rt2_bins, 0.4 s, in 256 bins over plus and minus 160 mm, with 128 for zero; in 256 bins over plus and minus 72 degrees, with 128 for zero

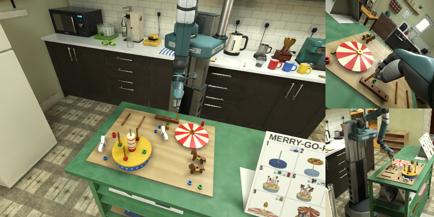R 377 177 1011, 5 8 -100, 92 38 7, 0, tips 15 39 124, 17 55 125, 7 44 69. Base. Camera 1016 508 1543, -67 -44 -60, -58 81 5

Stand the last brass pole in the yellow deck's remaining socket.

0 182 134 167 128 128 122 255 128 128 128 128 128 128 128 128 125 128 128 128
